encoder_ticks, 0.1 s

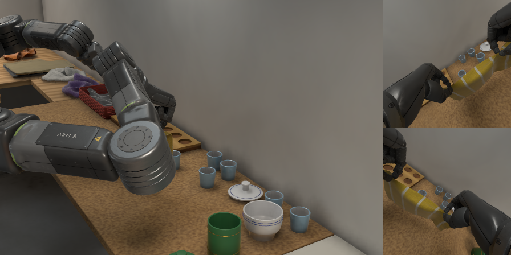R joints 107 73 -70 134 -109 89 -108, 443 -274 180, 9 9 -99, 98 -21 7, 0, tips 15 45 122, 16 60 124, 7 45 63, -10 43 56, -22 42 51. L joints 118 12 -87 101 71 -74 74, 492 -108 188, 3 -12 -99, -93 37 -7, 0, tips 17 -40 122, 17 -54 123, 7 -45 63, -10 -43 56, -22 -42 51. Torso joints 165. Base. Camera -304 -1100 602, 68 64 -35, 69 -73 0
3264,2883,1251,3573,813,3063,819,0,15,45,122,16,60,124,7,45,63,-10,43,56,-22,42,51,3392,2186,1060,3196,2854,1210,2890,0,17,-40,122,17,-54,123,7,-45,63,-10,-43,56,-22,-42,51,165,0,0,2048

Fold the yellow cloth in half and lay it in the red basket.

3285,2787,1219,3548,778,3088,882,0,17,54,118,18,48,120,7,45,63,-10,43,55,-21,42,51,3382,2254,1064,3213,2854,1228,2842,0,17,-50,118,19,-43,119,7,-45,63,-10,-43,56,-21,-41,51,166,0,0,2048
